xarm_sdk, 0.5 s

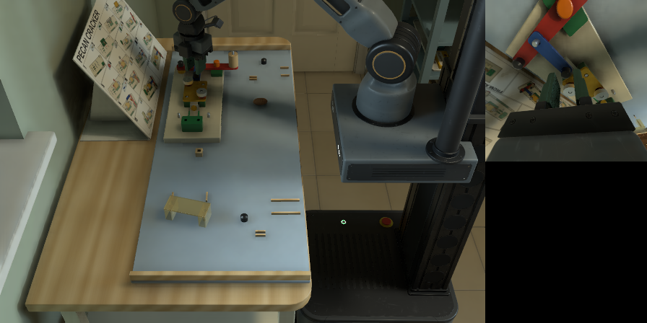R 561 -189 97, 0 -1 -100, -87 49 0, 26. Base. Camera 375 1151 1025, 3 -71 -70, -100 -2 -2
arm.set_servo_cartesian([561.4, -188.6, 96.7, -180.0, -0.4, -119.7])
arm.set_gripper_position(231)
base.move(0.0, 0.0, 0.0)

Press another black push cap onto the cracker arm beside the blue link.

arm.set_servo_cartesian([533.7, -95.3, 122.6, -180.0, -0.4, -119.7])
arm.set_gripper_position(276)
